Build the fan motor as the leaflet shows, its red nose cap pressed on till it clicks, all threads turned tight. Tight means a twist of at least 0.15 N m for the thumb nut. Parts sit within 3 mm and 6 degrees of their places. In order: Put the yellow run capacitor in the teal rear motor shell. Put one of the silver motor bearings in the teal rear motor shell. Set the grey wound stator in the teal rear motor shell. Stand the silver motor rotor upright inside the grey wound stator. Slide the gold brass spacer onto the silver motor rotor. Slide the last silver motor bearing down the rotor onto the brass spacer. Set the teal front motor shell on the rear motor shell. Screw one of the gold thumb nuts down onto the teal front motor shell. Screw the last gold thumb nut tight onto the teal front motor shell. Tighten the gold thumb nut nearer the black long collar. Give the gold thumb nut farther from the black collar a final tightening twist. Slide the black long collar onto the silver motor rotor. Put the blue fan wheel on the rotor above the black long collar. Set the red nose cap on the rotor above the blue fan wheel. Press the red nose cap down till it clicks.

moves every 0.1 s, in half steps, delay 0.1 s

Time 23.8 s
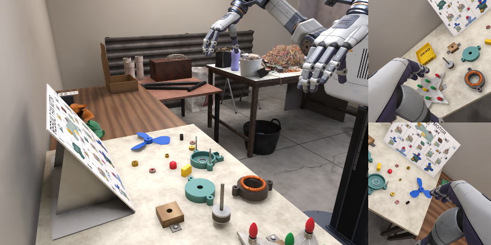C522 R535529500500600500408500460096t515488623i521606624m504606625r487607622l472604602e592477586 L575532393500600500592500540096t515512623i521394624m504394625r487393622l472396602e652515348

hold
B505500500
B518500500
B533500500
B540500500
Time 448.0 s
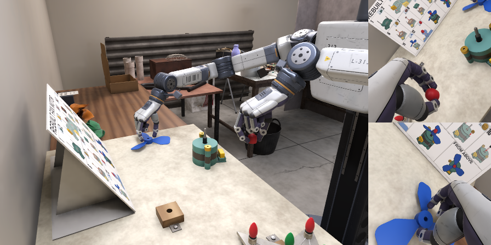C522 R462606483500600500423499437025t515519624i515575626m507543575r490541565l479540559e543554553 L543572408500600500600500502016t515469624i524438625m507437625r490457556l478458551e624522346

hold
hold
Rt500505500i500495500
Lt502487497m499507498
Rt500505500i500495500
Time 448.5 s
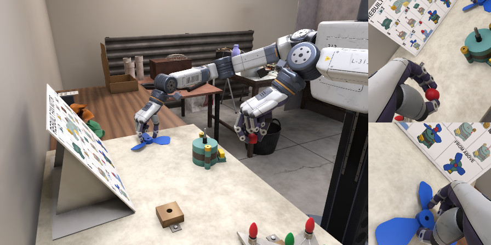C522 R462607483499600499423499437024t515520624i515575626m507543575r490541565l479540559e543554553 L543572408500600500600500502016t515469624i524438625m507437625r490457556l478458551e624522346

Rt500499500i500494500
Ri500494500
Ri500493500
Ri501493500
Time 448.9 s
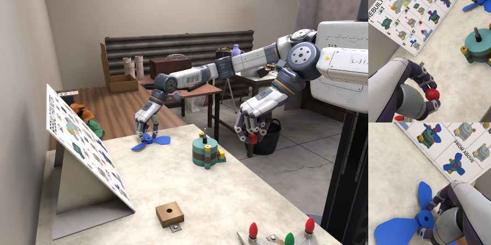C522 R462607483499600499423499437020t515521624i515570626m507543575r490541565l479540559e543554553 L543572408500600500600500502016t516469624i524438625m506438625r490457556l478458551e624522346

Rt500501500i501492499
Ri501491499
Rt500503500i500496499
Rt500509499i501492498m500500498
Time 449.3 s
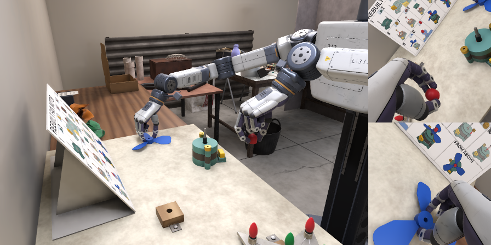C522 R462606483499600499423499437019t515519625i515564626m507543575r490541565l479540559e543554553 L543572408500600500600500502016t516469624i524438625m506438625r490457556l478458551e624522346

Rt501515497i502487496m500500497r500500497l500500497
Rt501517496i502484495m500500497
Rm500500497r500500497l501500497
Rt501517497i503483495m500500497r500500497l501501498
Rt501516497m500500497l501501498
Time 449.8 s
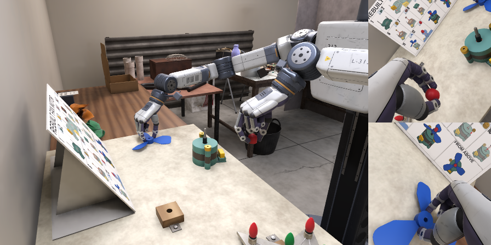C522 R462607483499600499423499437017t515521624i515564626m507543571r490541562l479540556e543554553 L543572408500600500600500502016t516469624i524438625m506438625r490457556l478458551e624522346

Rm500500497r500501497l500500498
R502500499m500500497l500500498
R503480497 Lt500487496i499505499
R510458494t501514497i502486496m500500497r500501497l500501498
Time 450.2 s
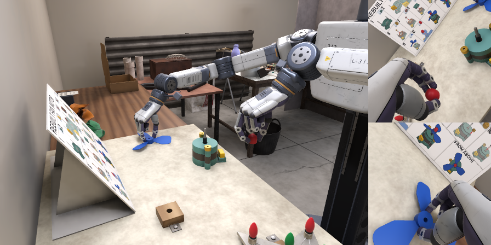C522 R462606483499600499423499437018t515521625i515563626m507544567r490541559l479540554e543554553 L543572408500600500600500502016t516469624i524438625m506438625r490457556l478458551e624522346

R532442483500506500500t501510498i501490497m500500497
R559444470500512500500t501509499i501492498m500501498
R574446460498516501500t501510498i501491497r500501500
R578450456498516501500t501511498i501489497
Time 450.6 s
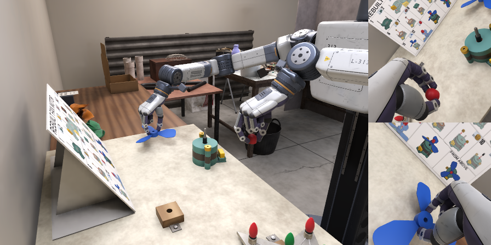C522 R471595479499600499419499441018t515520625i515564626m507544564r490542556l478541552e544551558 L543572408500600500600500502016t515469624i523437625m506437625r490457556l478458551e624522346

R578454456499516498500t501513498i502488497m500501499
R580454455499518498500t501514497i502486496r500500499
R580456458499516498500t501516497i502485496e491488487
R580454458500516500500t501517497i502483495l500501499e487486479
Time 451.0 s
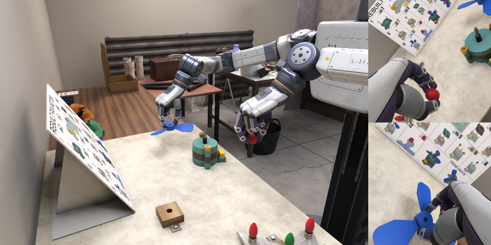C522 R486586470498600498413498451018t515521625i515564626m507545563r490543557l478541552e544550558 L543572408500600500600500502016t515469624i523437625m506437625r490457556l478458551e624522346

R578454456500516500500
R580454455499516498500t501516496
R578454456499516498500
R574462460502516499500
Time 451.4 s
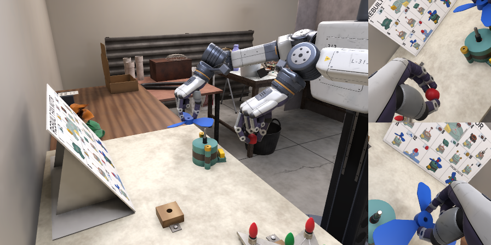C522 R503576461498600498408497461018t515521625i515564626m507545563r490543556l478542551e541548552 L543572408500600500600500502016t515469624i523437625m506437625r490457556l478458551e624522346

R556490470502512499500
R534518481
R513520491499502498500
Rt501512498i502488496
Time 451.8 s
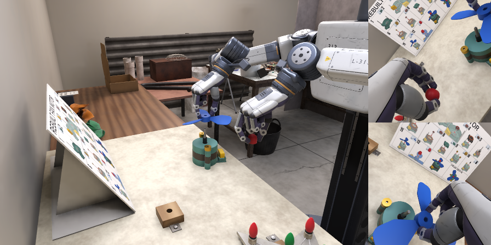C522 R515573454498600498405497469018t515521624i515564626m507545563r490543556l478542551e539548544 L543572408500600501600500502016t515469624i523437625m506437625r490457556l478458551e624522346

Rt500508499i501491498
R500500500m500499501r500500501l501499501
hold
R499502496m500500502l501499502
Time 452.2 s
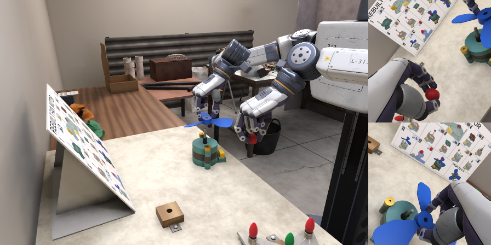C522 R516574454498600498405498470019t515521625i515564626m507545563r490543556l478542551e539549543 L543572408500600500600500502016t515469624i523437625m506437625r490457556l478458551e624522346

R498502491
R497502490
R497502490500498503500 Lt499488496i499506498m500506497
R499502490
